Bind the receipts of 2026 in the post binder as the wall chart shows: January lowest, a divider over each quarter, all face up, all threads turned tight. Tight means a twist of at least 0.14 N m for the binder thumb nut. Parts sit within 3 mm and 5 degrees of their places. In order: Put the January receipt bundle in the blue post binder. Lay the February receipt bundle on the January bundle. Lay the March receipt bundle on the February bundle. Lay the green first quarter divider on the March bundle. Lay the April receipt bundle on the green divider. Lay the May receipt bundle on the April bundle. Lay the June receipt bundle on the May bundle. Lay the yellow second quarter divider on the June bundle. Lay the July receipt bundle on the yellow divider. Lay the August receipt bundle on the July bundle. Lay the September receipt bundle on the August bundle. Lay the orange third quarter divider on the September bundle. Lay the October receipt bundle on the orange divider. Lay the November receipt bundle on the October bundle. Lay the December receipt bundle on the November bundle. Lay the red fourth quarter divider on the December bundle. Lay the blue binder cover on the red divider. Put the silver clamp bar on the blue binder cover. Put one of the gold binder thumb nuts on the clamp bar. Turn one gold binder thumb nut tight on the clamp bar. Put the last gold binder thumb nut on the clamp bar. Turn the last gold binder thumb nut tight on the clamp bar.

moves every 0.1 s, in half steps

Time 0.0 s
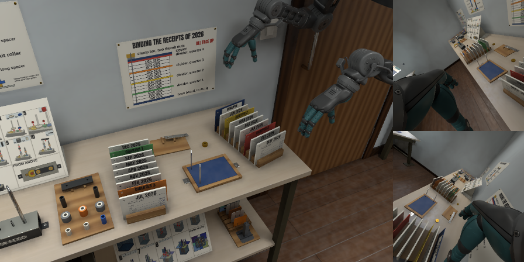C538 R540649553500600501409500458096t515488623i521606624m504606625r487607622e628628619 L589655461499600501591500542096t515512623i521394624m504394625r487393622e700631464

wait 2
Ri501500500r500489501
Ri502500500m501500500r500458494
Rm502500500r502436467
Rm502500500r503448447
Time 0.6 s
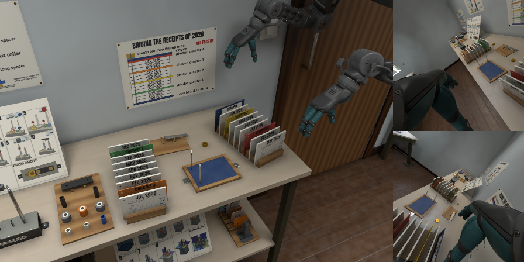C538 R540649553500600501409500458096t515488623i522605624m504606625r487578620e628628619 L589655461499600501591500542096t515512623i521394624m504394625r487393622e700631464

Ri501500500r502477457
Rr501496478
Rr500499493
Rr500500495
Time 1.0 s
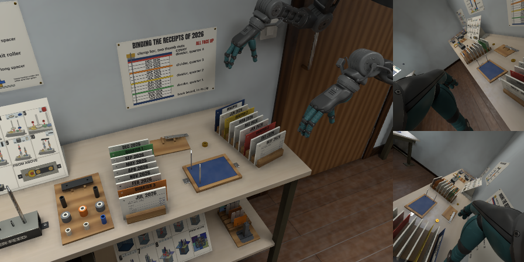C538 R540649553500600501409500458096t515488623i524605624m506606625r490539570e628628619 L589655461499600501591500542096t515512623i521394624m504394625r487393622e700631464

R500494500r500501496 L500494500
R500480500e500482500 L500480500e500482500
R500464500e500464500 L500464500e500464500
R500452500e500452500 L500452500e500452500
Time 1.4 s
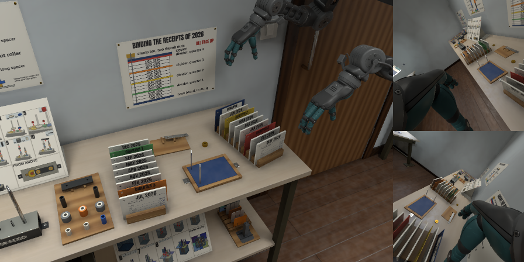C538 R540645553500600501409500458096t515488623i524605624m506606625r490540566e627625619 L589651461499600501591500542096t515512623i521394624m504394625r487393622e700628464

R500456500e500454500 L500456500e500454500
R500464500e501458501 L500464500e501458501
R500480500e503474500 L500480500e501474501
hold
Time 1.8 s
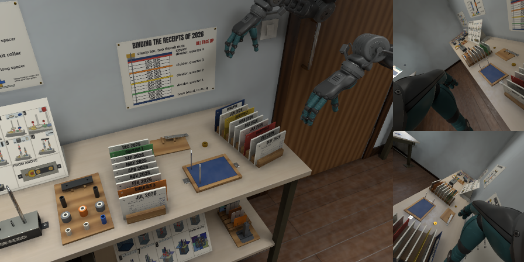C538 R540638553500600501409500458096t515488623i524605624m506606625r490540566e628617619 L589644461499600501591500542096t515512623i521394624m504394625r487393622e700620464

hold
hold
hold
hold
R542512491t500509501i500488501m500491500 L535508481
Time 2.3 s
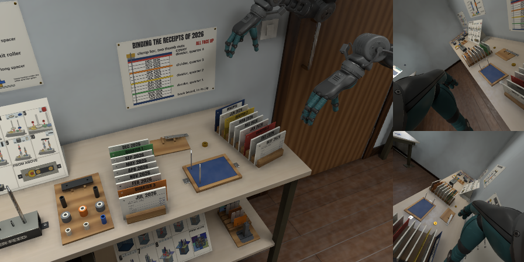C538 R540637553500600501409500458096t515488623i524605624m506606625r490540566e628617619 L589644461499600501591500542096t515512623i521394624m504394625r487393622e700620464

R586522482t500512501i500485501m500488500 L570514462
R617532476t500513501i500487500m500488500 L598520450
R613530478t500512500i500489500m500488500 L592516453
R607526478t500513500i500488500m500488500 L587516453
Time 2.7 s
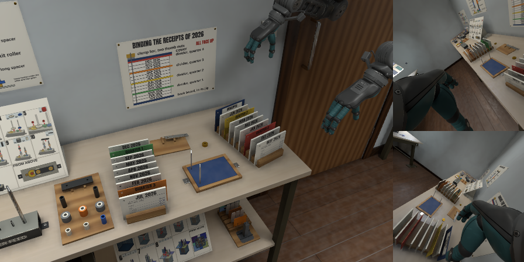C538 R559643549500600501409500458073t515502624i524589625m506592625r490540566e644616621 L605647453499600501591500542096t515512623i521394624m504394625r487393622e718615460

R610528478t500512500i500488500m500488500 L591518451
R610528478t500512500i500488500m500488500 L591518451
R610528478499500499500t500511500i500488500m500488500 L589518453
R610528478t500510500i500488500m500488500 L589516453
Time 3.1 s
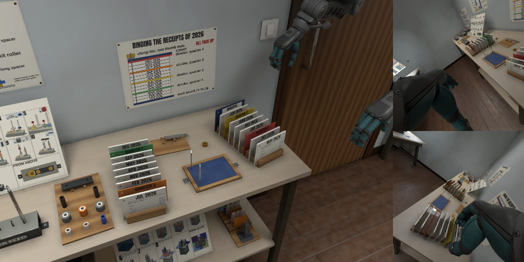C538 R579648545500600501409500458047t515515624i524575625m506579625r490540566e662612624 L621651444499600501591500542096t515512623i521394624m504394625r487393622e737603457

R608528479t500509500i500489500m500488500 L589518453
R608530479t500510500i500494500m500489500 L589518453
R603526479t500509500i500496500m500495500 L582516454
R568516487t500504500i500499500m500497500 L554510469
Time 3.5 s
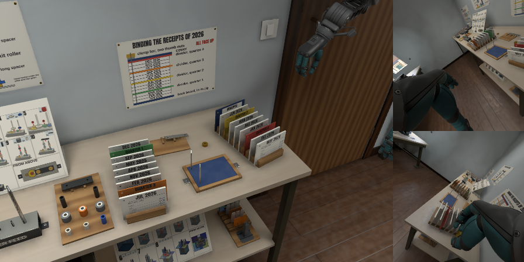C538 R601653541500600501409500458022t515527625i524563626m506564626r490540566e678603625 L640654434499600501591500542096t515512623i521394624m504394625r487393622e752588457

R527506495i500498499m500498499 L522504488
Rt501506498i500496499m500495498r500500499
Rt500502500i500501500m500499500r500499500
Ri500501500r500499500
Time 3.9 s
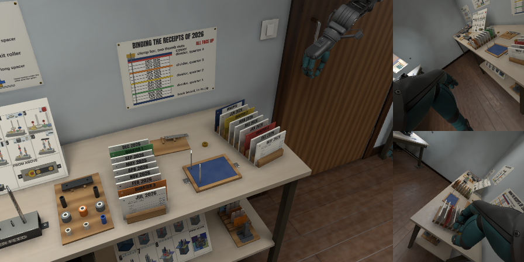C538 R607655540500600501409500458012t516533624i524560625m506560624r490540566e681602625 L645655432499600501591500542096t515512623i521394624m504394625r487393622e754585457

Rr500500501 B501500499
Ri500501500 B503500495
R499500499 B507500490
B512500483
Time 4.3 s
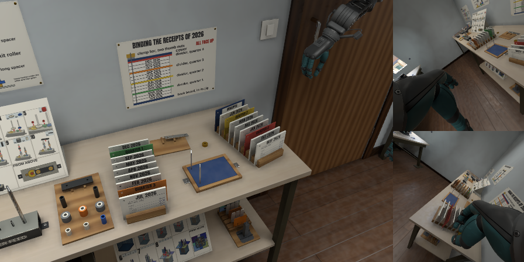C538 R606655540500600501409500459015t515532625i524562625m506562625r490540567e680602625 L642655432499600501591500541096t515512623i521394624m504394625r487393622e752586455

B516500478
B520500472
B525501467
B530501461
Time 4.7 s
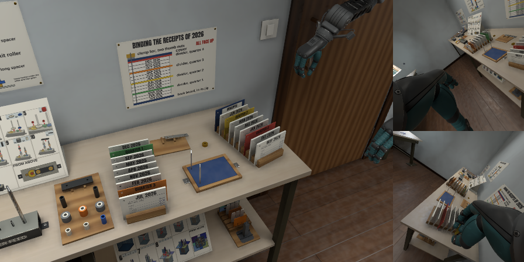C538 R599655542500600501406501466016t515532625i524562625m506562625r490540567e680602620 L627655431500600501594500534096t515512623i521394624m504394625r487393622e738586446

B534502456
B538504451
B543506446
B547508442
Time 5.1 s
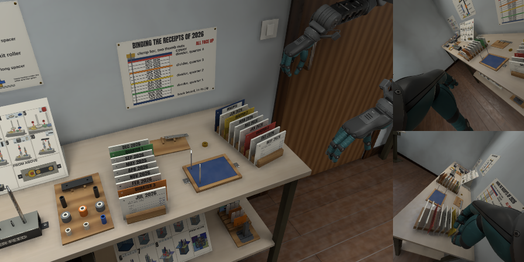C538 R587655544500600501402501479016t515532625i524562625m506562625r490540567e677602612 L599655431500600501598500521096t515512623i521394624m504394625r487393622e711586431

B552511438
B555514435
B559518432
B562522428
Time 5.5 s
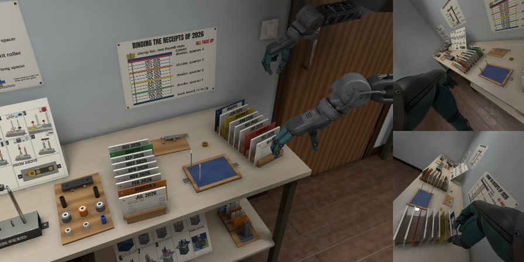C538 R569655547500600501400500497016t515532625i524562625m506562625r490540567e671602596 L561655433500600501600500503096t515512623i521394624m504394625r487393622e672586412

B564527425
B565531423
B566536422
B566540421
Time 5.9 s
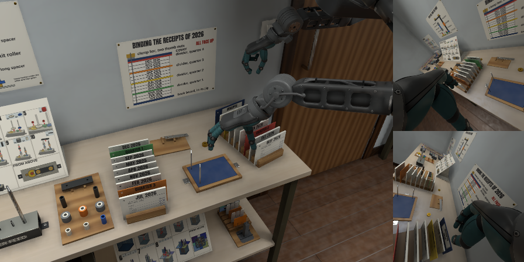C538 R550655547501600500402500519016t515532625i524562625m506562625r490540567e659602574 L517655438500600501598500482096t515512623i521394624m504394625r487393622e621586394

B565545419
B563549418
B560553418
B556556419
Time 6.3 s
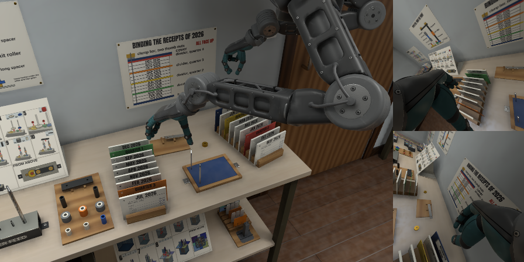C538 R532655546501600500408500538016t515532625i524562625m506562625r490540567e643602546 L479655445500600501593500462096t515512623i521394624m504394625r487393622e565586380

L500500500 B552558420
B548560421
B543560422
B538560424
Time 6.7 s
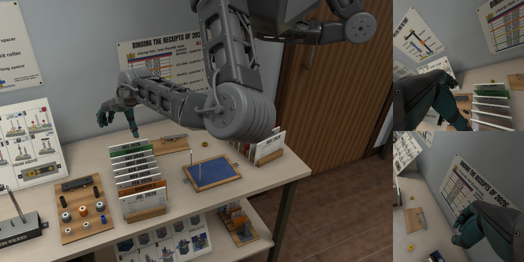C538 R514655541501600500420500560016t515532625i524562625m506562625r490540567e624602517 L436655457500600501580500440096t515512623i521394624m504394625r487393622e510586372

B533559427
B528557430
B523555433
B518552436
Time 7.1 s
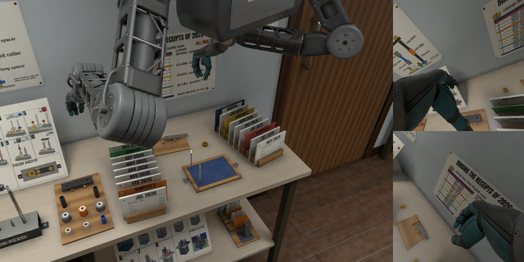C538 R502655536501600500434500575016t515532625i524562625m506562625r490540567e605602490 L409655469500600501567500425096t515512623i521394624m504394625r487393622e465586371

B515548440
B512544444
B509540448
B507536453
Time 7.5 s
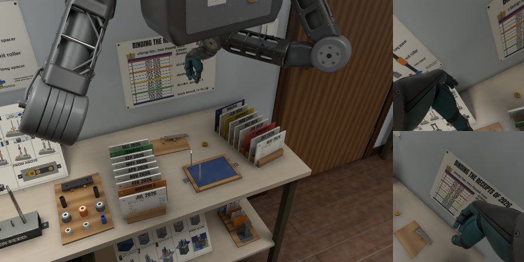C538 R495655530501600500447501585016t515532625i524562625m506562625r490540567e589602468 L393655479501600500554500416096t515512623i521394624m504394625r487393622e432586374

B505531458
B503527464
B501522469
B501518474
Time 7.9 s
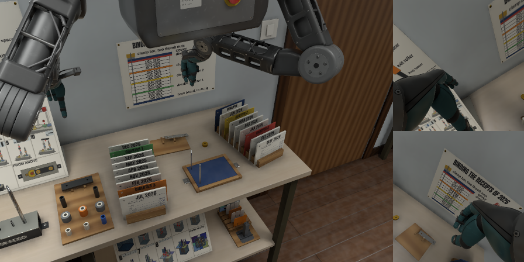C538 R491655526501600500456500590016t515532625i524562625m506562625r490540567e579602454 L384655486501600500544500410096t515512623i521394624m504394625r487393622e412586377

B501514480
B500510486
B500506492
hold
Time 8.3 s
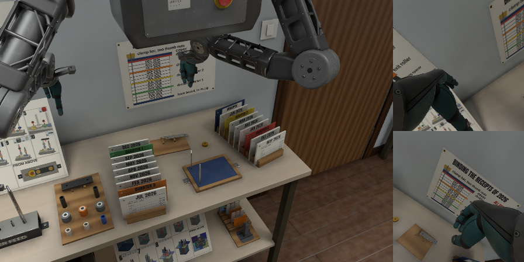C538 R490655524501600500460501592016t515532625i524562625m506562625r490540567e574602449 L382655489501600500540500408096t515512623i521394624m504394625r487393622e404586379

hold
hold
hold
hold
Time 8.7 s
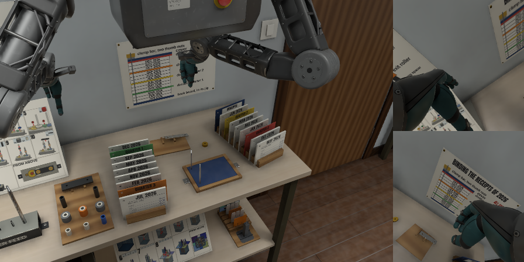C538 R490655524501600500460500592016t515532625i524562625m506562625r490540567e574602449 L382655489501600501540500408096t515512623i521394624m504394625r487393622e404586379

R499502499
R496510490497500497500
R489524473491502495500e493506502
R483542448486504492500e489508503
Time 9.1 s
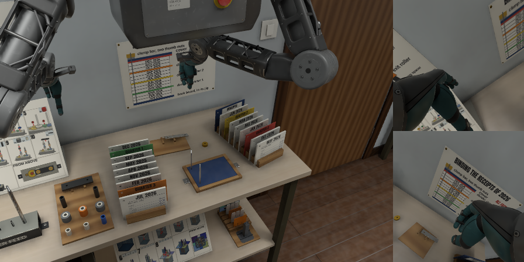C538 R489657522503600497461503592016t515532625i524562625m506562625r490540567e573602449 L382655489501600501540500408096t515512623i521394624m504394625r487393622e404586379

R474560423480504486500e483512503
R468570397477502481500e472514503
R466572379477502475500e468516505
R470568363481502471500e465518505
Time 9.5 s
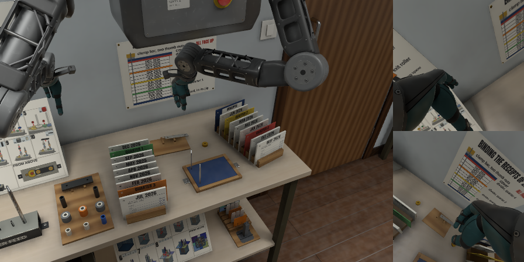C538 R484670502515597483465521591016t515532625i524562625m506562625r490540567e568605449 L381655489501600501540500408096t515512623i521394624m504394625r487393622e404586379

R474560356487500468500e461520507
R481548358494498466500e459520508
R490536366503496467500e458518509
R499524380515496467500e458516509
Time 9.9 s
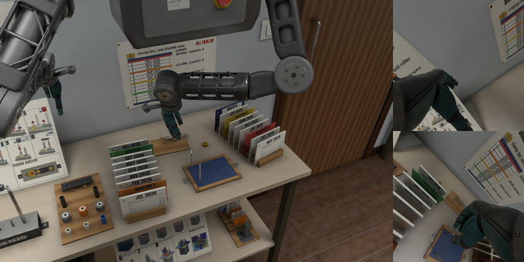C538 R481679477534591478470532590016t515532625i524562625m506562625r490540567e560609451 L381655489501600500540500408096t515512623i521394624m504394625r487393622e404586379

R505512397523494473500e458514509
R509502418529492478500e462512511
R513496437532492484500e468510511
R513494454535494489500e470510508
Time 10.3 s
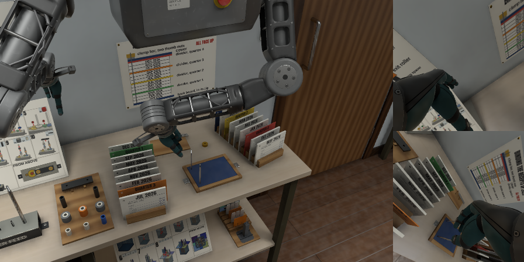C538 R483681458551586496471521593016t515532625i524562625m506562625r490540567e552611453 L381655489501600500540500408096t515512623i521394624m504394625r487393622e404586379

R511492469531494494500e476508505
R509492479525494497500e482506505
R505494489516496498500e487502505
R503498494508498500500
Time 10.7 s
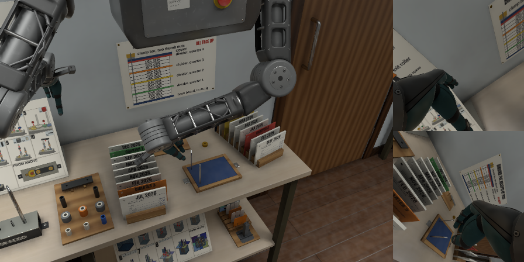C538 R485679452554583517467501594016t515532625i524562625m506562625r490540567e548612454 L382655489501600500540500408096t515512623i521394624m504394625r487393622e404586379

hold
hold
hold
R536500526e548492496
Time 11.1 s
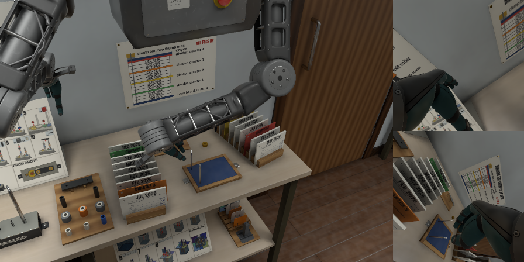C538 R485679452554582519467500594016t515532625i524562625m506562625r490540567e548612454 L382655489501600501540500408096t515512623i521394624m504394625r487393622e404586379

R573500551500496500500e595482494
R599502567500492500500e616480511
R596500567500492500500e609476521
R591500570500492500500e604472524
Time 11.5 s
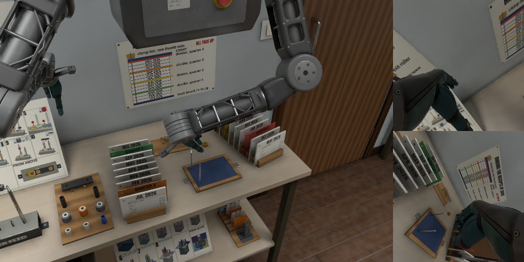C538 R501679464553583520464501593016t515532625i524562625m506562625r490540567e568609456 L382655489501600501540500408096t515512623i521394624m504394625r487393622e404585379

R595500566500494500500
R595502566501494499500
R594502567501494499500
R592502566500492500500
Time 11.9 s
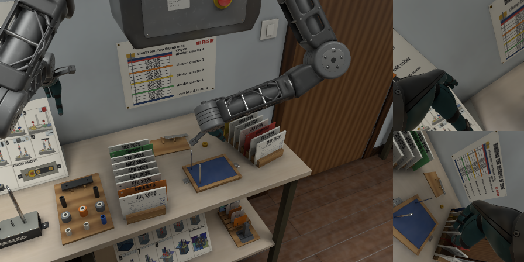C538 R520680478552582522459501591016t515532625i524562625m506562625r490540567e587602464 L382655489501600501540500408096t515512623i521394624m504394625r487393622e404586379

R593502564500492500500
R592500566500494500500
R592500566500494500500
R592502566500494500500e563446576
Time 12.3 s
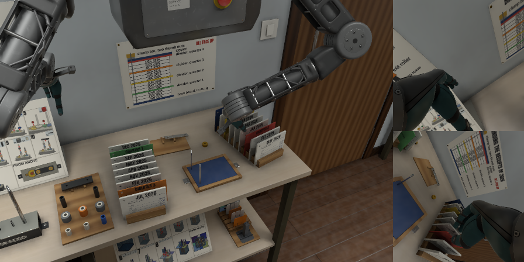C538 R539680491551583524455501589016t515532625i524562625m506562625r490540567e603593477 L381655489501600501540500408096t515512623i521394624m504394625r487393622e404586379

R593502564501494499500
R592502566501494499500
R593502564500494500500
R595500566500494500500
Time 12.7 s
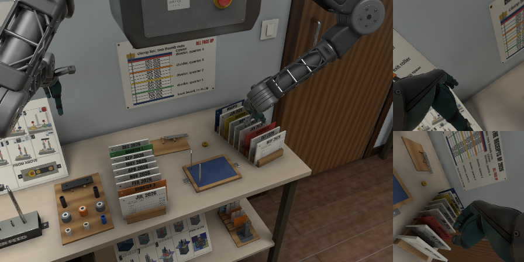C538 R555680503550582527451501587016t515532625i524562625m506562625r490540567e613580492 L381655489501600501540500408096t515512623i521394624m504394625r487393622e404586379

R595500566500494500500
R592502566500494500500
R594502567500494500500
R595500566500494500500
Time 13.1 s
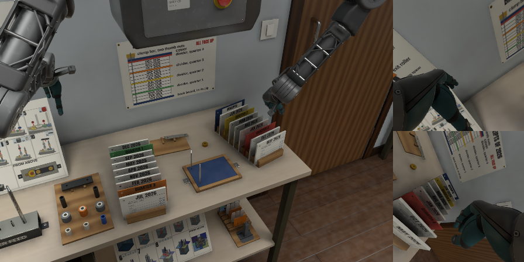C538 R576680519548583529447501585016t515532625i524562625m506562625r490540567e618567506 L382655489501600501540500408096t515512623i521394624m504394625r487393622e404586379

R589500560501494499500
R556500540
R520500517500498500500
hold
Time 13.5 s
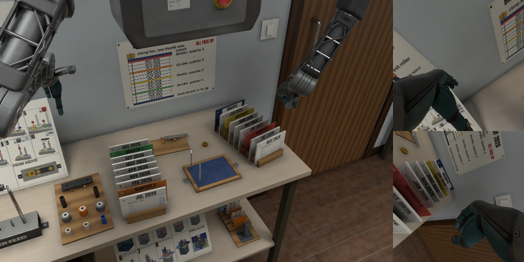C538 R588680527547583531444500583016t515532625i524562625m506562625r490540567e618559513 L382655489501600501540500408096t515512623i521394624m504394625r487393622e404586379

hold
hold
R486500498495500511500t500503499m500499499r500500499
R470500496489498526500t500508498i500498500m500497499r500500498
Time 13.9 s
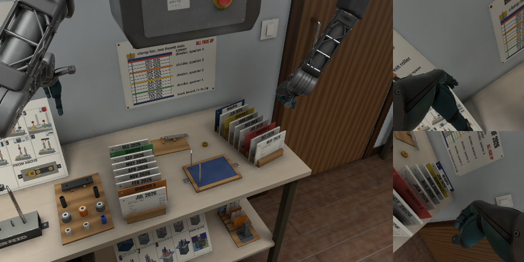C538 R586680527543586529444500583014t515533624i524562625m506561625r490540566e618559514 L381655489501600501540500408096t515512623i521394624m504394625r487393622e404586379

R457506495488496533500t500502499i500501500m500499500r500500499
R449514496488498536500t500505499i500498500m500498500r500500499
R442522494488498536500t500496501i500499500m500501500r500500501
R438528496487498534500m500501500
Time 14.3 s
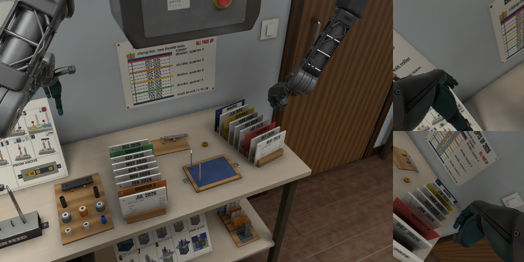C538 R577683526523595523443493582009t515537623i524561625m506560625r490540565e618559515 L381655489501600501540500408096t515512623i521394624m504394625r487393622e404586379

R435532493488496533500
R433534494488496533500
R445538494488498530500
R458540498491498524500
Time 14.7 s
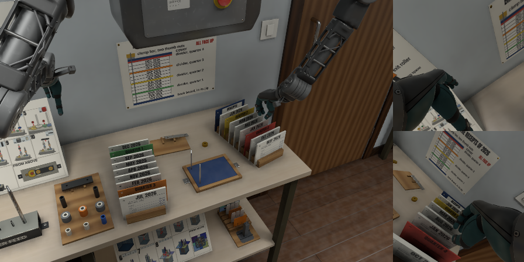C538 R563690525501599515443488581013t515533624i524561625m506561625r490540566e617566510 L382655489501600501540500408096t515512623i521394624m504394625r487393622e404586379

R476528496495498514500
R490512499
hold
hold
hold
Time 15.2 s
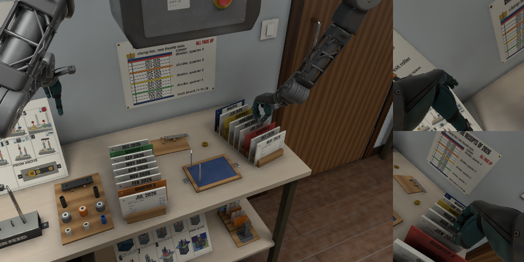C538 R560694524494599513443486581013t515533624i524561625m506561625r490540566e617569508 L382655489501600501540500408096t515512623i521394624m504394625r487393622e404586379

R501508501501502501500
R502516504
R500526503
R500530503
